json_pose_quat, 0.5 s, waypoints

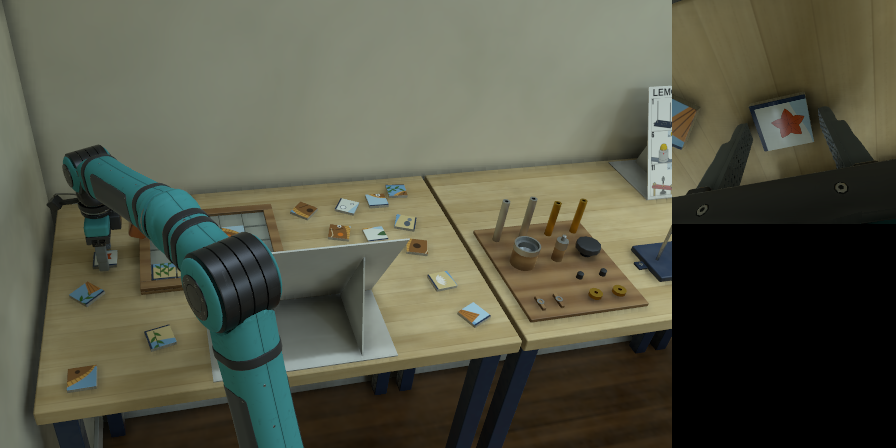R 668 430 18, 0 0 -100, 99 16 0, 65. Base. Camera -489 56 1010, 79 -9 -61, -6 -100 7
{"arm": {"position": [0.668, 0.430, 0.018], "rotation": [0.000, 0.649, 0.761, 0.002], "gripper": 0.065}, "base": [0.000, 0.000, 0.000]}

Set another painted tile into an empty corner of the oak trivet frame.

{"arm": {"position": [0.668, 0.429, 0.018], "rotation": [0.000, 0.649, 0.761, 0.001], "gripper": 0.013}}
